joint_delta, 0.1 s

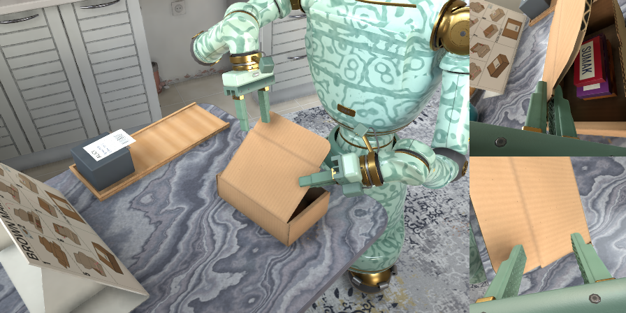R joints 81 18 -51 105 117 -131 34, 519 -27 200, 16 31 -94, 99 -8 14, 54. L joints 26 12 3 118 92 -97 -70, 540 136 129, 48 -78 -40, -60 3 -80, 5. Torso joints 212. Base. Camera 1082 493 752, -52 -55 -65, -70 72 -5

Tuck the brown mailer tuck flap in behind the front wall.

R593400398405525461573500 L499498503501502503497495 T499 B500500500
